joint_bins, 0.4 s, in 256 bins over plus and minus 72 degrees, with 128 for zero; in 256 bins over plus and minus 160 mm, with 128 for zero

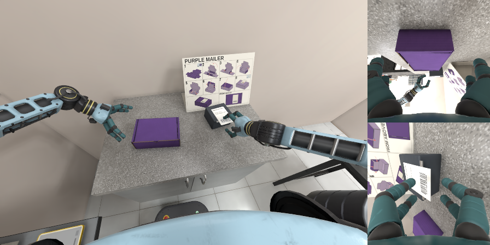R joints 99 94 -128 136 -157 39 65, 452 -295 89, 72 12 -68, -67 -11 -73, 46, tips 19 -31 131, 19 31 131, -19 31 131, -19 -31 131. L joints 96 55 -113 83 -39 61 2, 512 193 120, -4 -68 -73, 100 -9 2, 112, tips 19 82 121, 19 -83 121, -19 -83 120, -19 80 122. Torso joints 747. Base. Camera 126 -11 570, 60 -10 -79, -16 -99 0

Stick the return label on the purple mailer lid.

128 122 128 124 126 127 133 106 128 128 128 128 128 128 128 128 128 128 128 128 151 94 108 136 89 119 182 255 128 116 135 128 139 135 128 140 135 128 118 133 129 128 128 128
